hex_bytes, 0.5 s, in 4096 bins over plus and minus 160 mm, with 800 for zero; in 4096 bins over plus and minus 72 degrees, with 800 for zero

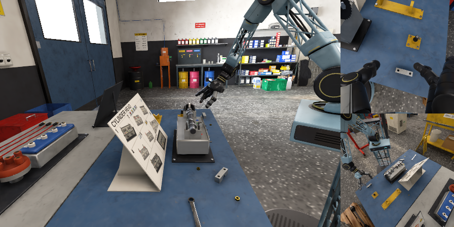R 232 344 1187, -58 81 -9, -18 -3 98, 90, tips 0 -59 176, 30 123 158, 0 55 178, -30 124 158. Base. Camera 465, -1 33 94, 100 3 0

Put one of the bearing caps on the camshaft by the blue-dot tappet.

5C69319917588808D8685800800800800800800800800800800800800800800800
